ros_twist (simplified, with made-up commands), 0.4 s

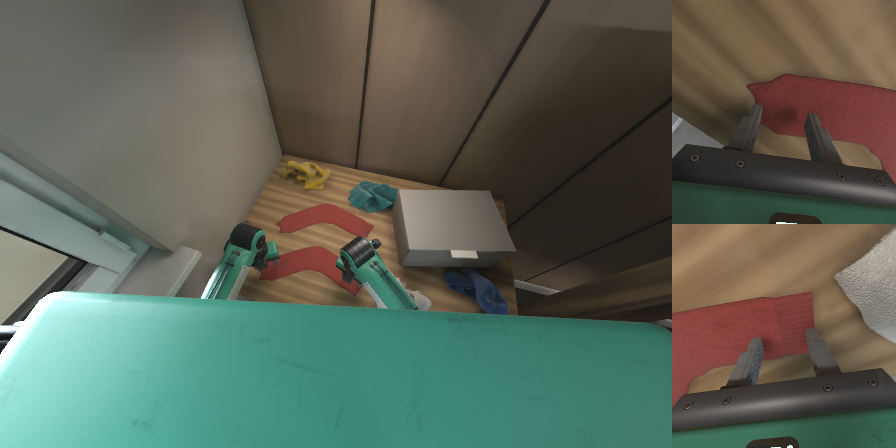R 373 -40 836, 0 0 -100, -55 -83 1, 50. L 404 259 841, 1 0 -100, 36 -93 1, 50. Base. Head 3 58. Camera 122 5 1591, 53 3 -85, 5 -100 0

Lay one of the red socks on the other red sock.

right_twist: {linear: {x: -0.001, y: -0.001, z: -0.007}, angular: {x: 0.00, y: 0.00, z: 0.00}}
right_gripper: {position: 0.050}
left_twist: {linear: {x: 0.001, y: -0.002, z: -0.007}, angular: {x: 0.00, y: 0.00, z: 0.00}}
left_gripper: {position: 0.050}
cmd_vel: {linear: {x: 0.000, y: 0.000}, angular: {z: 0.000}}
head: {pan: 0.00, tilt: 0.00}
